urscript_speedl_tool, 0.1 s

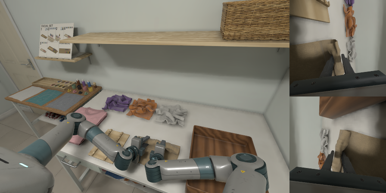R 64 701 529, 24 48 84, -18 88 -45, 32. L -31 702 567, 40 48 78, 18 -88 45, 32. Base. Camera 1533, -4 54 84, 100 7 0

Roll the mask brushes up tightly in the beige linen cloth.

speedl(in_tool([0.050, 0.004, -0.015, 0.00, 0.00, 0.00]), a=5) # right
rq_move(176) # right
speedl(in_tool([0.030, -0.002, -0.011, 0.00, 0.00, 0.00]), a=5) # left
rq_move(177) # left
set_base([0.000, 0.000, 0.00])
